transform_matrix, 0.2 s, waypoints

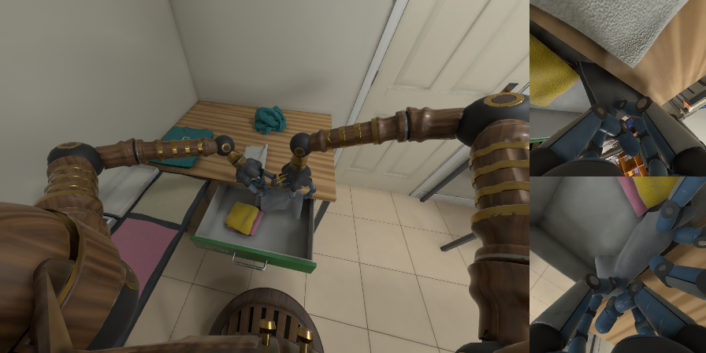R 600 -22 819, -1 0 -100, 100 -3 -1, 2, tips 0 -2 174, -26 0 114, 4 20 182, -60 0 179. L 603 105 817, -2 -58 -82, 100 -3 -1, 5, tips 0 3 175, -26 0 114, -4 -21 183, -58 0 179. Base. Head 11 49. Camera 114 16 1485, 64 12 -76, 18 -98 0
right matrix: 0.029 1.000 -0.007 0.600 1.000 -0.029 -0.003 -0.022 -0.004 -0.007 -1.000 0.819; gripper: 0.002; thumb: 0.000 -0.002 0.174; index: -0.026 0.000 0.114; middle: 0.004 0.020 0.182; ring: -0.060 0.000 0.179
left matrix: 0.018 1.000 -0.021 0.603 0.817 -0.027 -0.576 0.105 -0.576 -0.007 -0.817 0.817; gripper: 0.005; thumb: 0.000 0.003 0.175; index: -0.026 0.000 0.114; middle: -0.004 -0.021 0.183; ring: -0.058 0.000 0.179
base: 0.000 0.000 0.000
head: 0.184 0.855

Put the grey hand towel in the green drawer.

right matrix: 0.029 1.000 -0.004 0.599 1.000 -0.029 -0.001 -0.022 -0.001 -0.004 -1.000 0.809; gripper: 0.000; thumb: 0.000 0.001 0.172; middle: 0.000 0.012 0.179
left matrix: 0.020 1.000 -0.017 0.603 0.818 -0.026 -0.574 0.105 -0.574 -0.003 -0.819 0.806; gripper: 0.000; thumb: 0.000 0.000 0.172; index: -0.025 0.000 0.114; middle: 0.000 -0.011 0.178
